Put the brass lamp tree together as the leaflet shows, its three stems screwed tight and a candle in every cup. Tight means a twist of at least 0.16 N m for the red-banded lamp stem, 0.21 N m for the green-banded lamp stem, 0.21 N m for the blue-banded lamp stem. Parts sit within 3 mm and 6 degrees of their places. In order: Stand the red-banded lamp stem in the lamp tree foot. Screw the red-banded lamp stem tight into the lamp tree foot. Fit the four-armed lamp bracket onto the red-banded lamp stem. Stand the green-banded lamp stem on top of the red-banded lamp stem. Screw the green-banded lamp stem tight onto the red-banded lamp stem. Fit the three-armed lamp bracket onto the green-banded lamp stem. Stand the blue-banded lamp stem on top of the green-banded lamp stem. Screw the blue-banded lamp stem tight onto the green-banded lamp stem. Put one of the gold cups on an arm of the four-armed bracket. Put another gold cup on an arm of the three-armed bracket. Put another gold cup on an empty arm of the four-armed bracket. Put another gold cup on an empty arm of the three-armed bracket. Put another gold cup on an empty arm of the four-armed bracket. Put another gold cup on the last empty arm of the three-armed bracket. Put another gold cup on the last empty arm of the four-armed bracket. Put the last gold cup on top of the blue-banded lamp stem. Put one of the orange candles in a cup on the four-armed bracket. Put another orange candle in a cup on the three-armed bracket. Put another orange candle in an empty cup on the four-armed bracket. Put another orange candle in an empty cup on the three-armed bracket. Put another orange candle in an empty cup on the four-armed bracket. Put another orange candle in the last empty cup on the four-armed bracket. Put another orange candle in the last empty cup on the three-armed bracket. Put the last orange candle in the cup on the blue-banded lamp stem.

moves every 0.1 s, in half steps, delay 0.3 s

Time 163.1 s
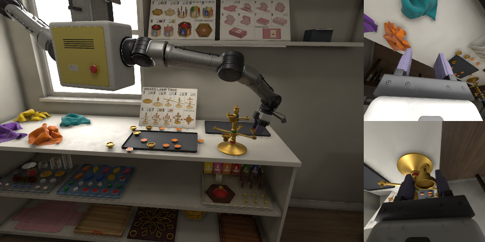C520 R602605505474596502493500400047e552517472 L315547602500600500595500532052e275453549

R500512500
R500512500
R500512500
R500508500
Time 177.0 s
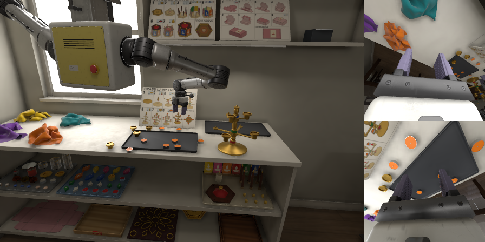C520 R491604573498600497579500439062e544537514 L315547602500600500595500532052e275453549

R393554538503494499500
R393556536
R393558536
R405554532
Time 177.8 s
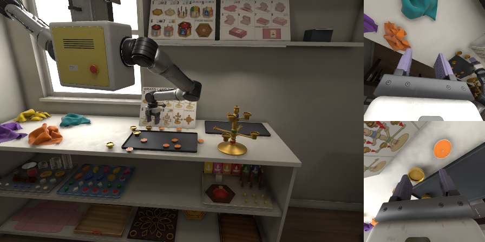C520 R447627588500600499583499444062e512560543 L315547602500600500595500532052e275453549

hold
hold
hold
R498510499
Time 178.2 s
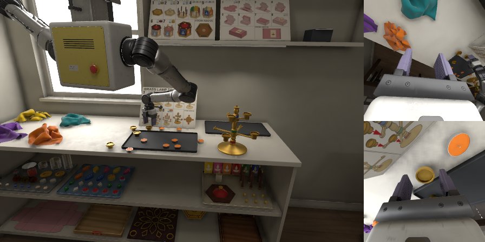C520 R445628589500600500583500444062e510561544 L315547602500600500595500532052e275453549

R499522497
R499528497
R500526500
R500520500
R498514499
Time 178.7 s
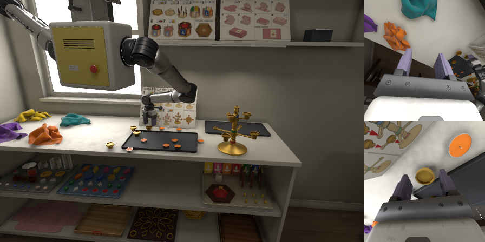C520 R445632588500600500583500444062e509562543 L315547602500600500595500532052e275453549

hold
hold
hold
R500500500502500501480
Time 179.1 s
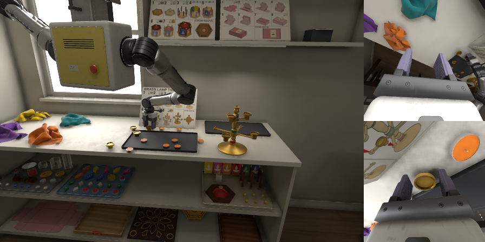C520 R445635588500600500583500444062e507564543 L315547602500600500595500532052e275453549

hold
R500500500500500500500
hold
hold
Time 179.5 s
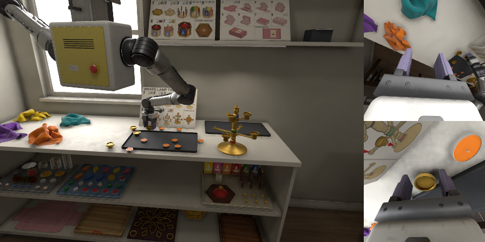C520 R445635588500600500583500444054e508564543 L315547602500600500595500532052e275453549

hold
R504484499
R506458500
R530436499500502500500e540464501
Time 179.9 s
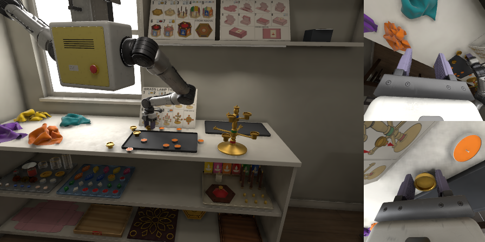C520 R445635588500600500583500444047e508564543 L315547602500600500595500532052e275453549

R563428496500504500500
R597436488498506499500
R616452482498506499500
R621466477500508500500
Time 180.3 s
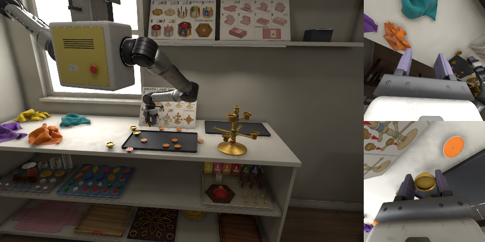C520 R451624588500600501582501443047e516557542 L315547602500600500595500532052e275453549

R621474471500508500500
R623476465498508499500
R622478463500508500500
R621480460500508500500
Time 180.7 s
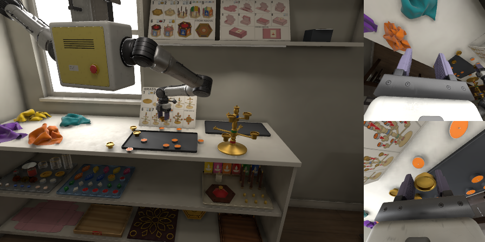C520 R479615582500600500578500438047e533547528 L315547602500600500595500532052e275453549

R621482458500508500500
R623480461500508500500
R624478463498510499500
R623478465498510499500
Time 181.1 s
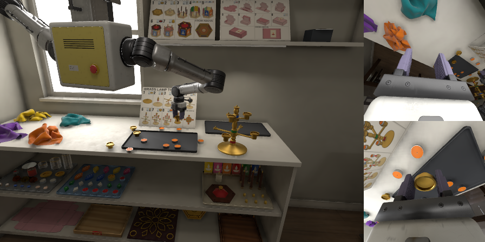C520 R505610573500600500575500433047e545538510 L315547602500600500595500532052e275453549

R624478470500508500500
R625478472500508500500e515458448
R626478475501508498500e511462460
R628478477501506498500
